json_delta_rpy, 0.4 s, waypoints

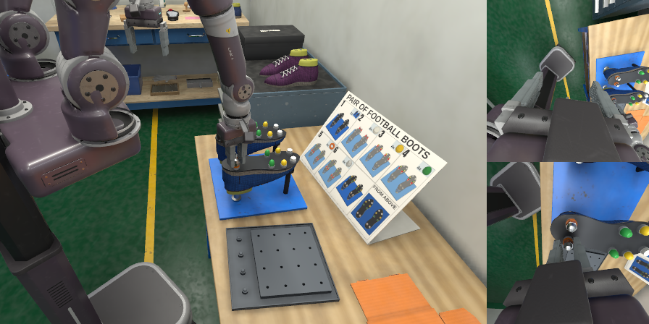R 358 -263 184, 0 0 -100, 96 -27 0, 24. L 370 138 391, 0 0 -100, 57 -82 0, 94. Base. Camera -140 -749 724, 58 53 -62, 69 -72 3

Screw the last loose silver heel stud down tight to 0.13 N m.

{"right": {"position": {"x": 0.0, "y": -0.3, "z": -1.4}, "rotation": {"roll": -0.4, "pitch": 0.0, "yaw": 43.1}}, "left": {"position": {"x": -0.1, "y": 0.1, "z": 0.0}, "rotation": {"roll": 0.0, "pitch": -0.1, "yaw": 0.0}}, "base": {"forward": 0.1, "left": 0.0, "turn_left": 0.0}}
